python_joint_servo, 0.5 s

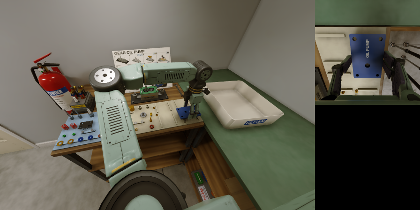R joints -14 109 87 107 71 87 1, 579 -312 59, 0 0 -100, -100 7 0, 79. Torso joints 598. Camera 234 -23 511, 68 -20 -70, -28 -96 0
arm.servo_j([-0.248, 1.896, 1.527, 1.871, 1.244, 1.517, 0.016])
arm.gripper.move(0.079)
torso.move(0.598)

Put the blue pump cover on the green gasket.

arm.servo_j([-0.372, 1.918, 1.467, 1.692, 1.211, 1.628, 0.288])
arm.gripper.move(0.072)
